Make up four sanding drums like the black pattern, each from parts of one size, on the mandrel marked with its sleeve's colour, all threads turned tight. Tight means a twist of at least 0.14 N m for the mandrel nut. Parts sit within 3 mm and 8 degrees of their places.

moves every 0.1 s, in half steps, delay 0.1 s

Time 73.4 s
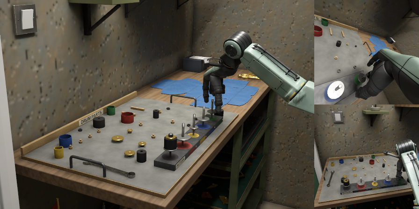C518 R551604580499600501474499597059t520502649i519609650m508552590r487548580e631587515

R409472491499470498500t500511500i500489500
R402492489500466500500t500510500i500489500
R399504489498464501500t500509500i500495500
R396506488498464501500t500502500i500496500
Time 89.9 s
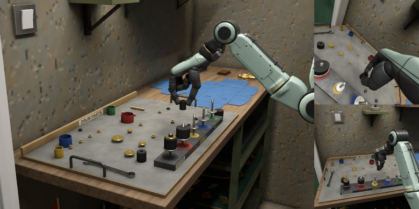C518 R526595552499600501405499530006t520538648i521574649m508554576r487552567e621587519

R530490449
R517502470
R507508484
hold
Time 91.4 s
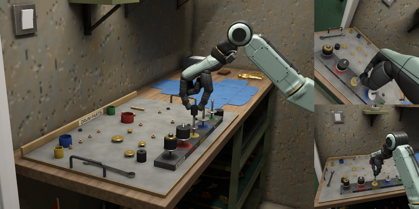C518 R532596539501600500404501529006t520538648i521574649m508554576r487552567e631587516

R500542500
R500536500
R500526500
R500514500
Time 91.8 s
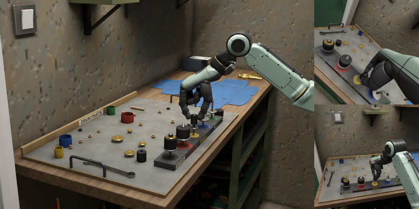C518 R532604540501600500404501529007t520538648i521574649m508554576r487552567e635586515

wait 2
Rt501506499i501494499
Rt500502500i500498500
Rt500499500i500501500
hold
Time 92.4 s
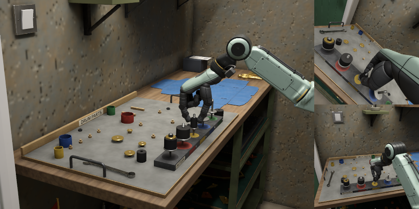C518 R532606540500600500404500529007t519538648i521575650m508554576r487552567e636586515

Rt500499500
Rt500499500i500501500
Rt500499500
hold
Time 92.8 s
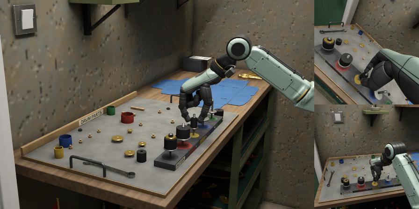C518 R532606540500600500404500529009t519536648i521576650m508554576r487552567e636586515

Rt500499500i499501500m500500502r500499502
Rt500498500i499502500m500497505r500497507
Rm500499508r500497508
Rt501498500i500502500m500500505r500498508
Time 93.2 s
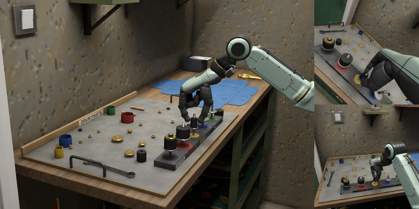C518 R532606540500600500404500529011t519535648i520578650m508553578r487551570e636586515

Rm500500503r500499506
Rm500500503
hold
R501498502t500497500i500503500m499500503r500500501
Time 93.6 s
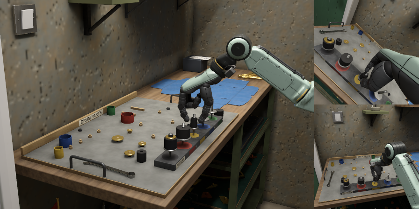C518 R532606540500600500404500529013t520533648i521580650m509552584r487548579e636586515

R509492516500502500500t500494501i499506500m499500503
R518488534500506500500t500493501i499507500
R531492558500514500500m500501502
R542498580500518500500
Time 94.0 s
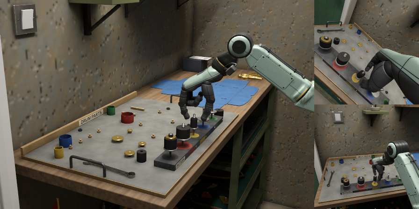C518 R534604543500600500405500531021t520528649i520585650m508552588r487548580e636586514

R548504593500520500500
R550506596502522499500m500500501
R550508596502522499500
R550508596503522500500
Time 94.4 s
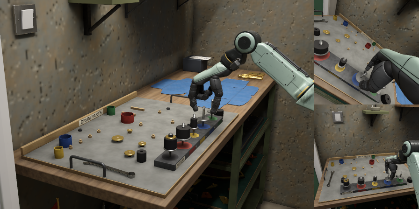C518 R544605563500600499411500545025t520526649i520588650m508553589r487548580e636586510

R550508596503522500500
R549508595502520499500
R544508589502518499500
R539510577503518497500
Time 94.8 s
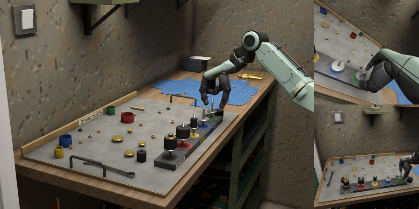C518 R555606584499600499419500558025t520525649i520588650m508552590r487548580e631586510

R525512552503512497500
R513512528502506499500
R506508513
R502504506502502499500
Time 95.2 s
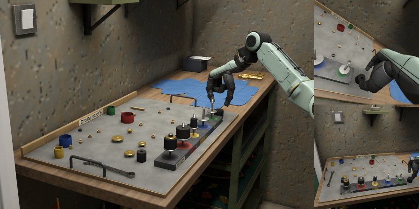C518 R562609596500600499425500566025t520525649i520588650m508552590r487548580e628587513

hold
hold
hold
hold
hold
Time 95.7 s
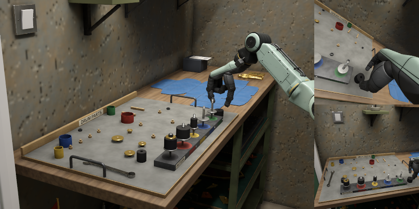C518 R562609597500600500425500566025t520525649i520588650m508552590r487548580e628587513

R499522498
R499542498
R500540500
R500528500
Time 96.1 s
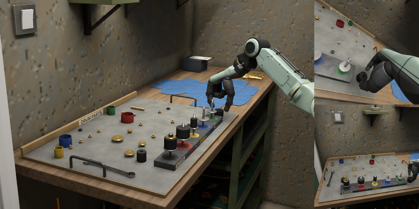C518 R562615597500600500425500566025t520525649i520588650m508552590r487548580e629587511

R500514500
hold
R500500500
Rt500503500i500498500
Rt500507500i500495500
hold
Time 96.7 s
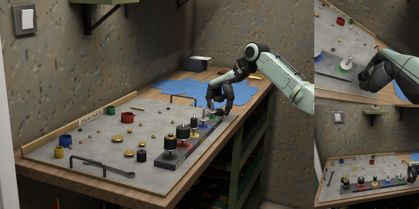C518 R562618597500600500425500566025t520526649i520587650m508552590r487548580e630587510

Rt499506500i500495500
Rt500505499i501495500
Rt500502499i500498499
Rt501505499i501495499m500500499r500500499
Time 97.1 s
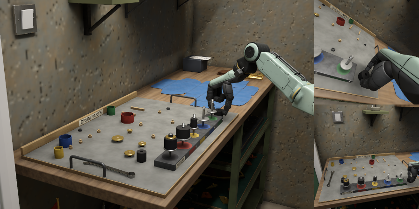C518 R562618597500600500425500566016t519532649i520583650m508552590r487548580e630587510

Rt501509498i501492498m500499496r500500496
Rt501511497i501490498
Rm500500496r500500496
Rt501510498i501490498m500500496r500500497
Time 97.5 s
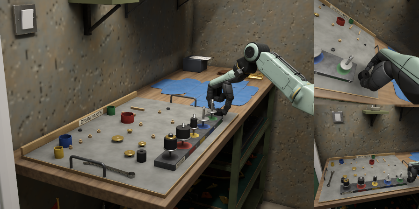C518 R562618597500600500425500566014t520533649i520582650m508552586r487548576e630587510

Rm500500496r500500497
Rm500500496r500500497
R500498500m500500496r500501497
R500484500
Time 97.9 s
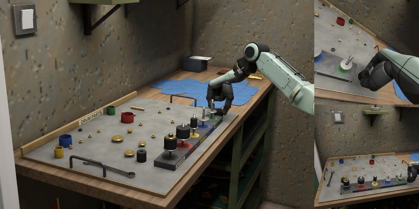C518 R562618597500600500425500566014t519534649i520582650m508552582r487548573e630587510

R500466500m500500497r500501497
R500442500
R497422497500498500500m500501498r500501498
R490416482500490500500
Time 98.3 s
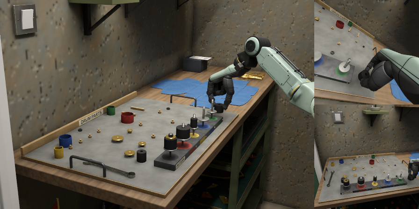C518 R562610597500600500425500566014t519534649i520582650m508552578r487550569e628587512

R483422467500480500500m500502498r500502499
R477442454499472498500
R472464448499466498500
R471482444497466500500
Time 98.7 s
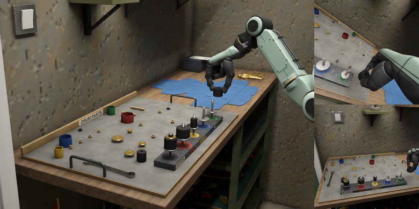C518 R559594590500600501417499556015t519534649i520582650m508554576r487552568e625587519

R471492444498466501500
R471498444498464501500
R471500444497464500500
R469500445497466500500
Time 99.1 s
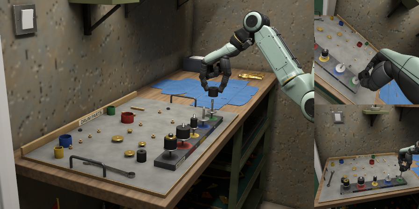C518 R552592578500600501405500532015t519534649i520582650m508554575r487552568e624587519

R469500445498466501500
R471500444498466501500
R473502447498468501500
R481508461498478501500
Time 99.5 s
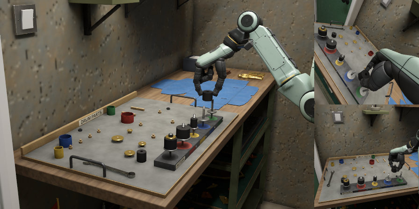C518 R546591566500600500400500506015t519534649i520582650m508554575r487552568e623587520

R489512478498488501500
R495510491500494500500
hold
R500500500498498501500
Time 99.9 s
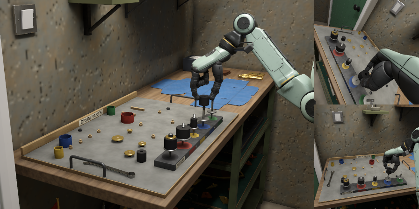C518 R543593560500600501400500494015t519534649i520582650m508554575r487552568e623587519

hold
hold
hold
hold
R500506500t502509498
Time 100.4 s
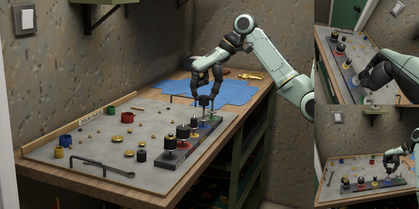C518 R542593560499600500400499493015t519534649i520582650m508554575r487552568e623587519

R500512500
R502518499
R500526500
R500536500
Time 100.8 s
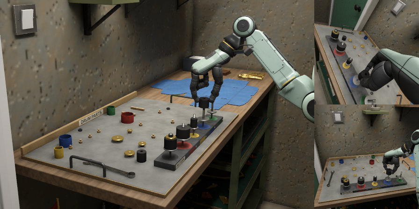C518 R543596560499600500400499493015t520533649i520582650m508554575r487552568e625587518

R500540500
R500536500
R502526499
R502514499
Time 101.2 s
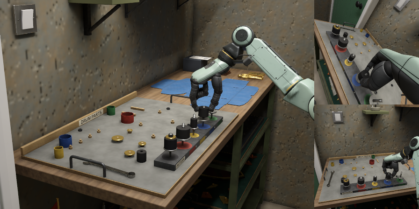C518 R543604560500600500400500493015t520533649i520582650m508554575r487552568e628587515

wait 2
Rt501507498i501493498
Rt500502500i500498500
Rt500499500i500501500
hold
Rt500499500i500501500
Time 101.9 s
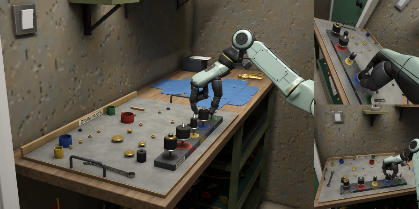C518 R543606560499600500400499494018t520532649i520583650m508554575r487552568e629587514

Ri500501500
Rt501497500i500503500
Rt501496500i500503500
Rt500496500m500499502r500499502
Rt499497500m500499507r500498506
Ri500499500r500497508
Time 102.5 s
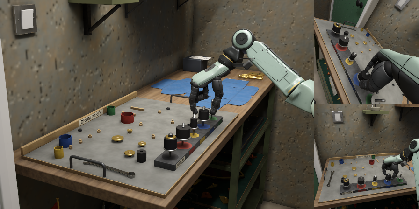C518 R543606560499600500400499494023t520527649i520587650m508554577r487551569e629587514

Rm500500507r500498508
Rm500500507r500499506
hold
Rm500499504
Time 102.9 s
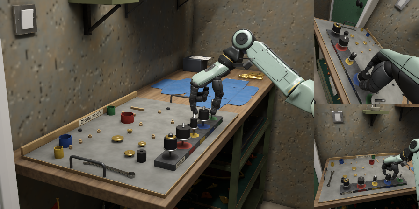C518 R543606560499600500400499494024t520526649i520586650m508553586r487548578e629587514

R500496500m500500502r500500501
R496480498
R492462494t500502500i500499500
R479450478500496500500t500503500i500498500
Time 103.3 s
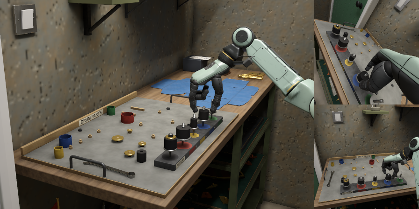C518 R542603559499600500400499494024t520526649i520586650m508552589r487548580e628587515

R462450459499492498500t501510498i501491498m500500498r500500498
R446468439499490498500t500501500i500499500m500500501r499500500
R434490425500486500500i499501500r500500501
R430506420500486500500i499503501r500500501
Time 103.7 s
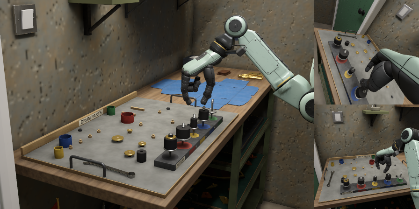C518 R533594549500600500401500487016t520532648i520582649m508552589r486548579e622587520

R429512419498486501500
R430516420498486501500
R428516422498486501500
R428516422498486501500
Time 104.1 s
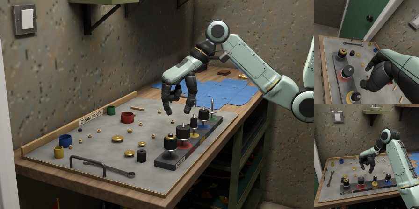C518 R517597531501600501403501477020t520529649i520584650m508552590r487548580e615586521

R430516420500486503500
R429516419498486504500
R431520422497486503500
R440528433498488501500
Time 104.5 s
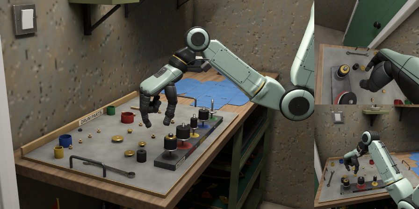C518 R501600513501600501406501466020t520529649i520584650m508552590r486548580e604585520

R449536446498490501500
R470536468
R487528488500498503500
R497518497
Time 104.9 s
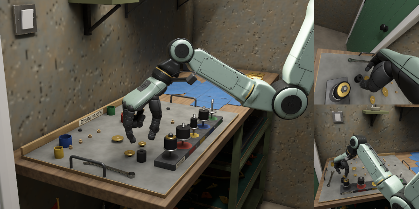C518 R492607503501600500408501461020t520529649i520584650m508552590r486548580e596583518

R500510500
hold
hold
hold
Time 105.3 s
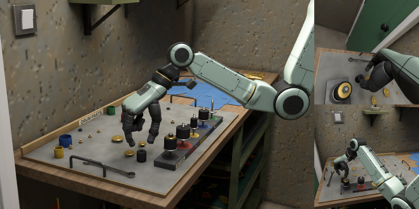C518 R492609502500600500408500460020t520529649i520584650m508552590r487548580e597583518

hold
hold
R501520502
R501540502
R501542502
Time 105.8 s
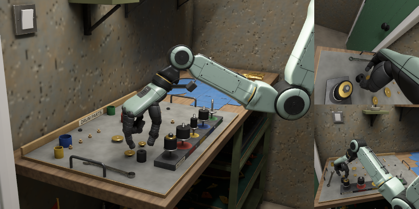C518 R492612503500600500408500460020t520529649i520584650m508552590r487548580e598583518

R501530502
R501516502
R500504500
hold
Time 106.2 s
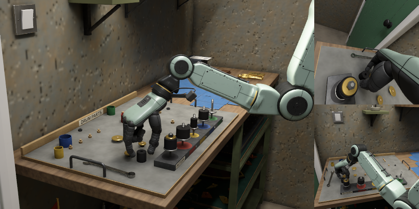C518 R492618503500600500408500460020t520529649i520584650m508552590r486548580e600584518

Rt500503500i500498500
Rt500506500i501495500
Rt500506500
Rt500505500i501495500
Rt499505500i500495500
Rt500500499i500499500
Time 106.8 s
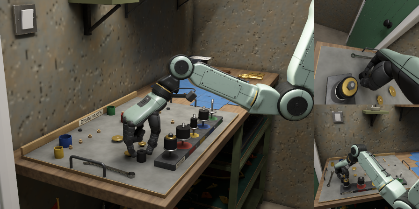C518 R492618503500600500408500460012t520535649i521580650m508552590r486548580e600584518

Rt500504499i500496499m500500499r500500499
Rt501508498i501492498m500499496r500500496
Rt501510497i501490497
Rm500500496r500500496
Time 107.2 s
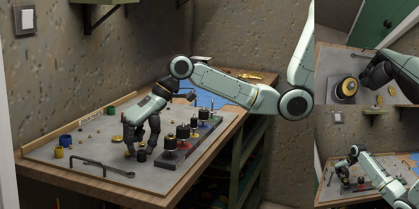C518 R492618503500600500408500460010t519535649i521578650m508552589r487548578e600584518

Rt501511497i501490497m500500496r500500497
Rm500500496r500500497
Rm500500496r500501497
R500496500m500500496r500501497
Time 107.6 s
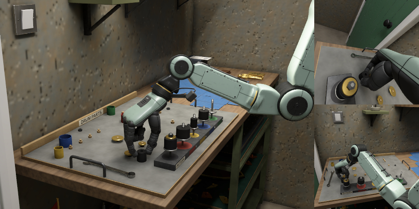C518 R492618503500600500408500460009t520536648i521577650m508552583r487548574e600584518

R501482502
R505464506m500500496r500501497
R518446524500504500500
R533438543499510498500
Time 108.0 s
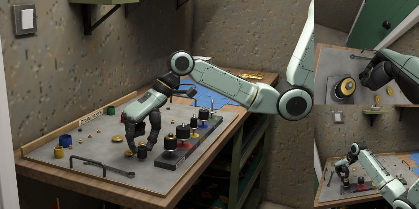C518 R492614503500600500408500460009t520536648i521578650m508552579r486550570e600584518

R549446561499514498500t501510498m500502499r500501498
R559462576500518500500
R564474582500520500500
R564478582500518497500
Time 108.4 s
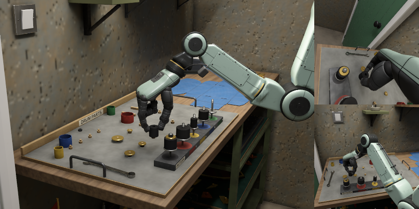C518 R502602516499600500405499470010t519536648i521578650m508554576r486551568e606585520

R564480582500518497500
R565482584502520499500
R565482584502520499500
R565480584502518499500
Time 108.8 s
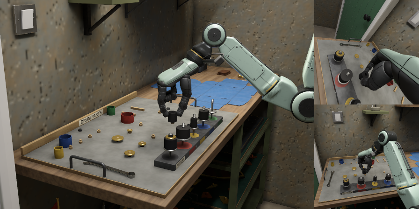C518 R517598534499600499401499484010t519536649i521578650m508554576r486551567e615586521

R564480582503518497500
R565480584502520496500
R565482584500520497500
R565482584502518499500
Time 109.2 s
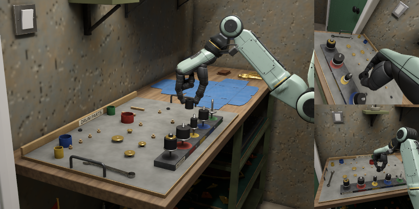C518 R531593552499600500400499498010t519536649i521578650m508554576r486551567e620587521

R565482584502518499500
R563484583500520497500
R556498576500518497500
R547512562502514499500
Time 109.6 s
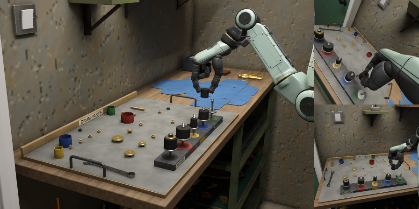C518 R545589570499600499401499513010t519536649i521578650m508554576r486551567e621587523

R531520537503508497500
R514522517
R504516505
R500508503
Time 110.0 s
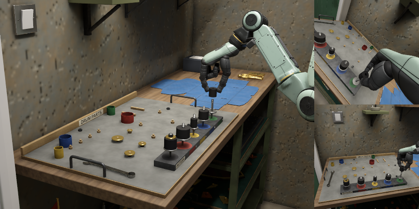C518 R552592580499600500402499519010t519536649i521578650m508554576r486551567e622587522

hold
hold
hold
hold
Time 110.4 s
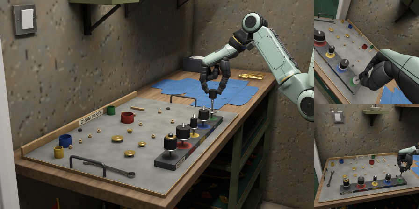C518 R552593580500600500402500519010t519536649i521578650m508554576r486551567e622587522

hold
R500506500
R501514502
R503520500
R502524499
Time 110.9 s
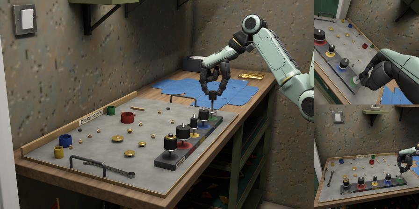C518 R553595580500600500402500519010t519536649i521578650m508554576r486551567e623587521

R500534500
R500542500
R500536500
R500526500500502500500
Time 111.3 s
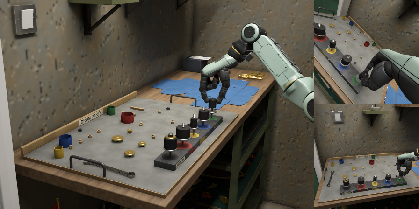C518 R553603580500600500402500519010t519536649i521578650m508554576r486551567e625587517

R500512500
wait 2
Rt501505499i501495499
Rt500501500i500499500
Rt500499500i500501500
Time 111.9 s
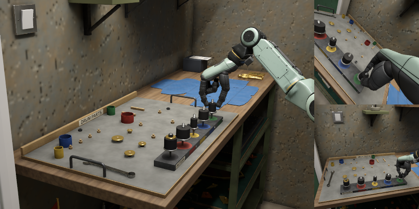C518 R553606580500600500402500520012t519535649i520579650m508554576r486551567e627587515

hold
Rt500499500i500501500
Rt500499500i500501500
Rt500497500i499503500
hold
Rt500497500i500502500m500499504r500499504
Rt500498500m500499507r500498507
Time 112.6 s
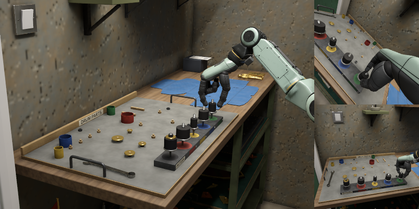C518 R553606580500600500402500520017t519532649i520582650m508554576r486551567e627587515

Rm500500507r500498509
Rm499501505r500499507
Rm499501504r500499505
hold
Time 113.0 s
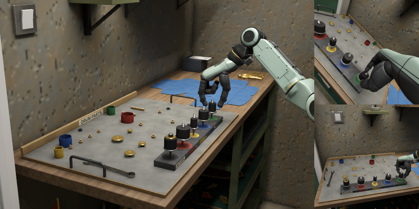C518 R553606580500600500402500520019t519530649i520583650m508554584r487549577e627587515

Rm500500503r500500502
R500490500t500496500i499503500
R500474500t500493500i499506500
R494454500t500490500i499509500m500499502
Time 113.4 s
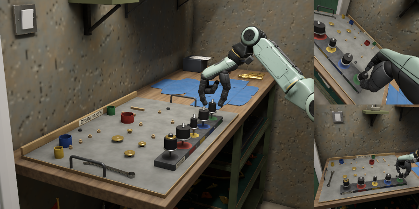C518 R553604580500600500402500520022t519528649i520585650m508554587r487549580e626587516

R482436500
R462440501
R437460503
R419486503
